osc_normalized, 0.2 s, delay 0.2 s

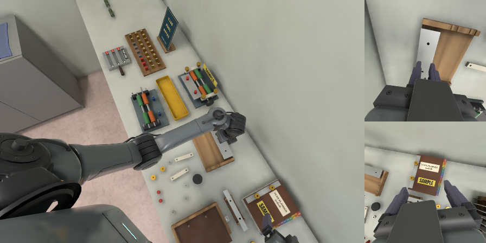R 330 -300 202, 57 0 -82, 0 -100 0, 94. L 504 39 79, 0 0 -100, -90 44 0, 22. Base. Head 42 69. Camera 202 37 902, 27 24 -93, 66 -75 0

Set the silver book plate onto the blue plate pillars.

[0.000, 0.000, 0.000, 0.000, 0.000, 0.000, -1.00, 0.000, 0.000, -0.007, 0.000, 0.000, 0.000, 0.53, 0.000, 0.000, 0.000, 0.000, 0.000]
